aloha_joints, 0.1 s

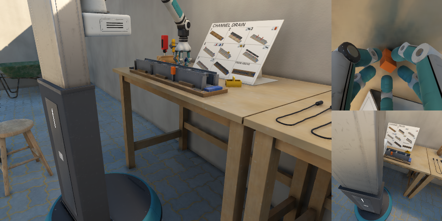R joints -11 68 61 0 51 52, 731 125 888, 0 0 -100, 75 -66 0, 32, tips 0 -24 147, 23 -8 147, 14 19 147, -14 19 147, -23 -8 147. Torso joints 804. Base. Camera -383 -900 1100, 64 69 -34, 73 -68 -1
[-0.184, 1.188, 1.066, -0.002, 0.889, 0.902, 0.20, 0.000, -0.024, 0.147, 0.023, -0.008, 0.147, 0.014, 0.019, 0.147, -0.014, 0.019, 0.147, -0.023, -0.008, 0.147, 0.804, 0.000, 0.000, 0.000]

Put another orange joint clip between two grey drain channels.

[-0.184, 1.188, 1.065, -0.002, 0.887, 0.901, 0.17, 0.000, -0.018, 0.147, 0.019, -0.006, 0.147, 0.010, 0.015, 0.148, -0.014, 0.020, 0.147, -0.024, -0.008, 0.147, 0.804, 0.000, 0.000, 0.000]
